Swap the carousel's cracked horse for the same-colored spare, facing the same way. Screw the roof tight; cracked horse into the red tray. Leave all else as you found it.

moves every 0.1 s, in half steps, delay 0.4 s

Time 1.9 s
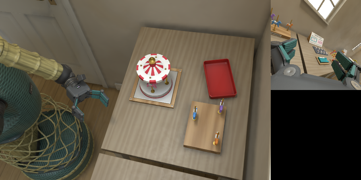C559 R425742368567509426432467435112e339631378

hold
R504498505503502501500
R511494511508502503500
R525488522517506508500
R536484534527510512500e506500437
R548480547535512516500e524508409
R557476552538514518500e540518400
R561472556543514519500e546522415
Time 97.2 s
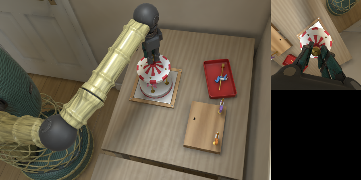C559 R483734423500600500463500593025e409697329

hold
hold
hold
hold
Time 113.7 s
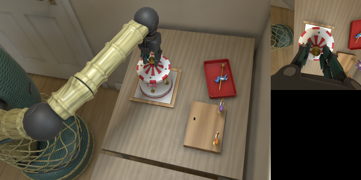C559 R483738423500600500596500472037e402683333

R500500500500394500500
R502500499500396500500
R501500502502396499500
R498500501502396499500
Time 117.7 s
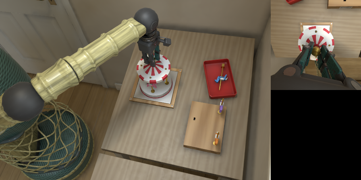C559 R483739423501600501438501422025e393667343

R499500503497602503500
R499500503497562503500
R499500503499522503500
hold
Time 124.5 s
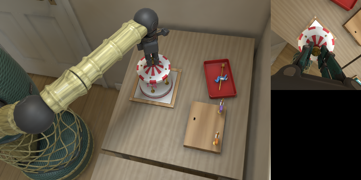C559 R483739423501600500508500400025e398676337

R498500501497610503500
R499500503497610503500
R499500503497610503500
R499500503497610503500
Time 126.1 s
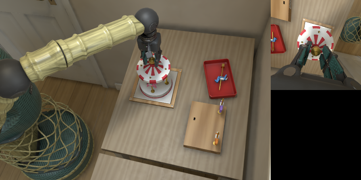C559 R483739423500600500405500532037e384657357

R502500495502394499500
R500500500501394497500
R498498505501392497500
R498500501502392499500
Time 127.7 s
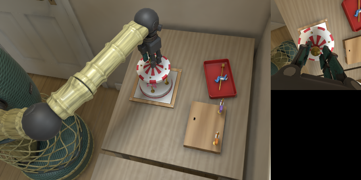C559 R483739423500600500571500429037e402682333

R498498501502392499500
R500500500502394499500
R500502500501394497500
R499500503501394497500
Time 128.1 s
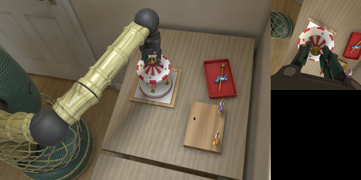C559 R483739423500600500600500490037e405689331

R499500503500392500500
R500500500500404500500
R500502500500442500500
hold
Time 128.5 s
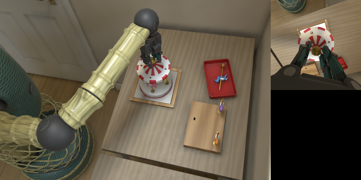C559 R483739423500600501569499573037e408695329

hold
R501498502500500500463
hold
hold
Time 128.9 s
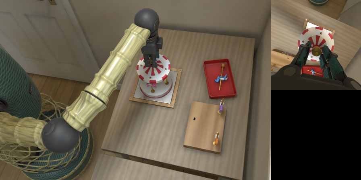C559 R483740423500600500520500598037e410700328

R498500501
R498500501500510500500
R498500501500548500500
R498500501498584501500
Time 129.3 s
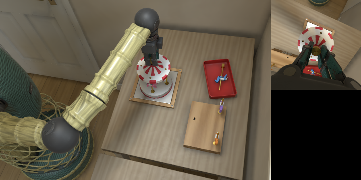C559 R483739423500600500519500598025e410700329

R498500501498600501500
R498500501498602501500
R499500503498604501500
R499500503497606503500
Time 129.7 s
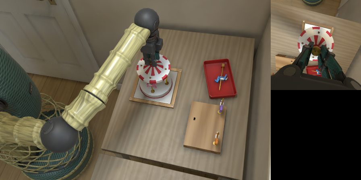C559 R483739423500600500543500590025e410699329

R499500503497608503500
R501500502499610503500
R501498502499606503500
R501498502499608503500
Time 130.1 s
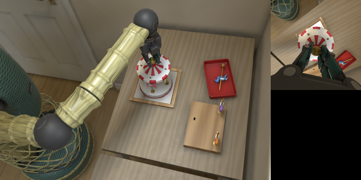C559 R483739423501600501594499534025e407693329

R501498502499610503500
R501498502498608501500
R501498502498608501500
R501498502498610501500
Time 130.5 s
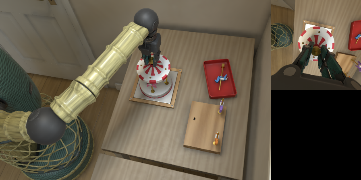C559 R482739423500600500589500455025e404687331

R501498502498608501500
R500498500498604501500
R500498500498584501500e480466524
R500498500498560501500
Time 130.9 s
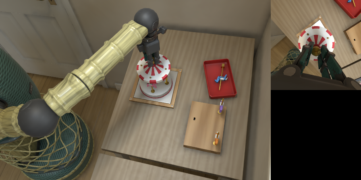C559 R482739423500600500528500404025e400679335

R500498500498550501500
R500498500498546501500
R500498500498546501500
R500498500498546501500
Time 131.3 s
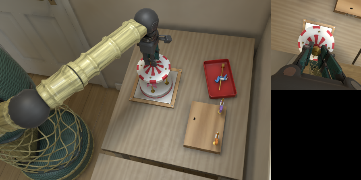C559 R483739423500600501461501408025e396672339

R500500500498530501500
hold
R498498501500504500500
hold
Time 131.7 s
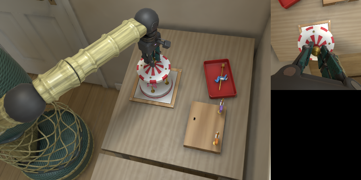C559 R483739423500600500435500424026e394669343

R498498501500502500535
hold
hold
hold
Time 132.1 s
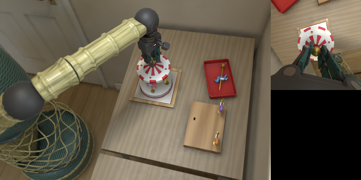C559 R483739423500600500426500433025e393667344

hold
R500496500
R500488500
R498474501
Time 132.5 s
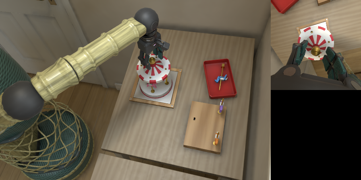C559 R483739423500600500425500433060e393667344

R496464502
R491456499499494494500
R485454496500486489500
R475454491498478481500
R467462488498472475500
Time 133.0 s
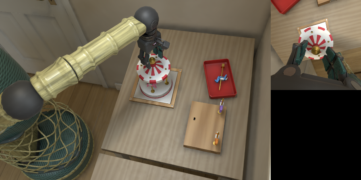C559 R483736422500600500425500434060e392666344

R460466487496466471500
R455468487496464471500
R456470488497462468500
R455470487497462468500
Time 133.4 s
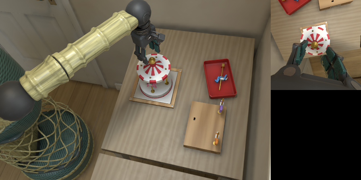C559 R480727422508600500432505427060e386662340

R455470487497462468500
R455470487497462468500
R460474489497466473500
R467478490497472477500
